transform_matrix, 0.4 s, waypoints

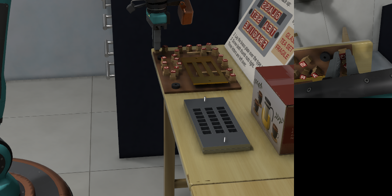R 527 471 41, 0 0 -100, -27 96 0, 14. Camera 613 -1014 606, -7 88 -46, 100 7 -2
matrix: -0.962 -0.275 -0.001 0.527 -0.275 0.962 -0.005 0.471 0.003 -0.004 -1.000 0.041; gripper: 0.014

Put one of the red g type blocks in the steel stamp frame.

matrix: -0.989 -0.145 0.001 0.543 -0.145 0.989 -0.002 0.433 -0.001 -0.002 -1.000 0.090; gripper: 0.000
